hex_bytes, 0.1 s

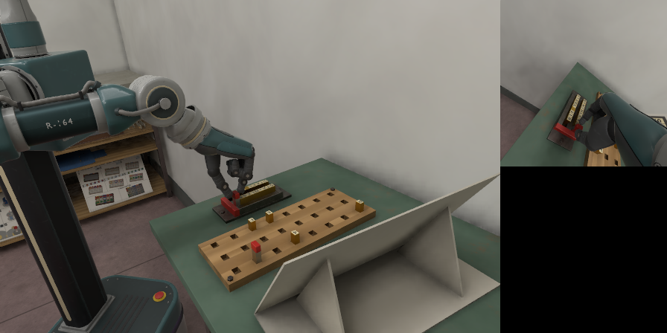R -55 299 539, 4 100 -1, 87 -4 49, 4, tips 15 33 124, 16 59 126, 7 45 63, -10 43 55, -22 41 51. Camera 353, -4 43 90, 100 9 0

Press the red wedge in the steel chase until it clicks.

7FC7D27CD81D8167C6ECA800800800800800800800800819800800800800800800
